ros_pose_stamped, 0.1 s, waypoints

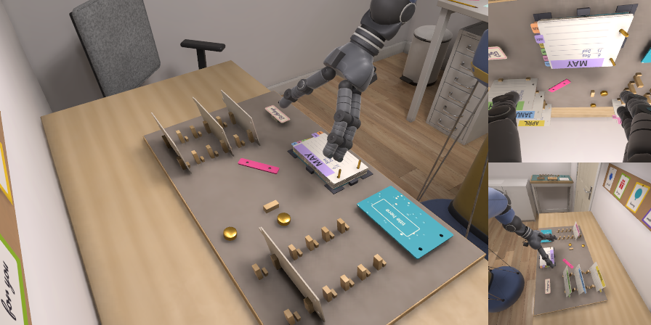R 754 -144 124, 60 -6 -80, 12 99 2, 152, tips 0 -100 172, 15 98 173, -15 98 173. Base. Camera 1160 328 571, -35 -66 -67, -87 50 -3
pose: {position: {x: 0.7540, y: -0.1443, z: 0.1236}, orientation: {x: 0.059, y: 0.947, z: -0.010, w: 0.315}}
gripper: {position: 0.1523}
thumb: {thumb_x: 0.0000, thumb_y: -0.1000, thumb_z: 0.1722}
index: {index_x: 0.0152, index_y: 0.0982, index_z: 0.1732}
middle: {middle_x: -0.0152, middle_y: 0.0983, middle_z: 0.1730}
base: {forward: 0.0000, left: 0.0000, turn_left: 0.000}

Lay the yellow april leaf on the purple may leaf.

pose: {position: {x: 0.7587, y: -0.1730, z: 0.1398}, orientation: {x: 0.051, y: 0.956, z: -0.011, w: 0.289}}
gripper: {position: 0.1522}
index: {index_x: 0.0152, index_y: 0.0990, index_z: 0.1730}
middle: {middle_x: -0.0152, middle_y: 0.0979, middle_z: 0.1731}
base: {forward: 0.0001, left: 0.0001, turn_left: 0.001}
